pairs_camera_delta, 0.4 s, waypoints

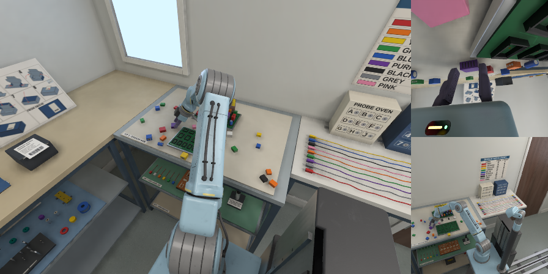R -151 -60 937, -55 65 53, 10 68 -73, 39. Base. Head -63 43. Camera 626, 0 -73 -68

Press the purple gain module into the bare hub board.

position x=-2 y=+4 z=+4 rotation rx=+0.0 ry=+0.3 rz=+0.3 grip=-38 | base forward=+0 left=+0 turn_left=+0.0
